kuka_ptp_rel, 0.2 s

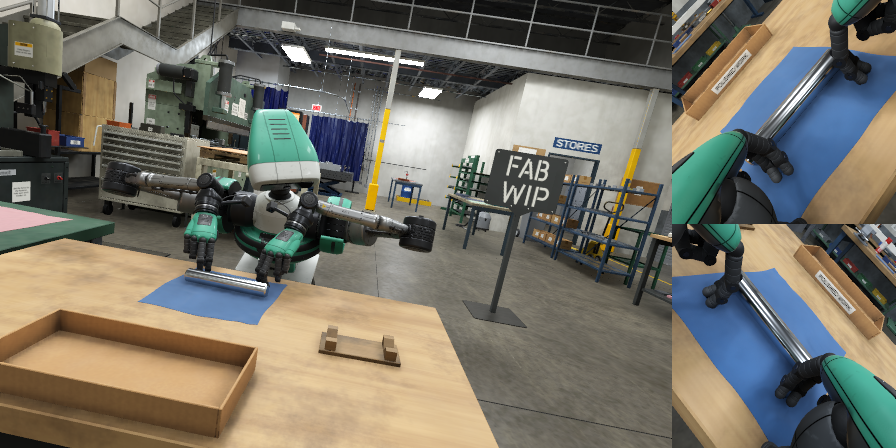R joints 129 59 -87 138 -103 78 -117, 459 -95 866, -1 0 -100, 95 32 -1, 44, tips 15 17 124, 24 76 125, 6 76 125, -10 40 66, -22 39 59. L joints 127 57 -86 136 76 -78 62, 466 84 865, 0 0 -100, -94 34 0, 44, tips 15 -17 125, 24 -75 125, 6 -76 125, -10 -40 66, -22 -39 59. Torso joints 80. Base. Camera 1367 283 1202, -98 -6 -18, -9 98 16

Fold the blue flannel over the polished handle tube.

R: PTP_REL {A1 -1.12, A2 0.12, A3 -0.88, A4 0.12, A5 -1.71, A6 -0.81, A7 0.22}
R: GRIP(43.7)
L: PTP_REL {A1 -1.16, A2 0.02, A3 -0.78, A4 0.00, A5 -1.58, A6 0.71, A7 0.15}
L: GRIP(44.1)
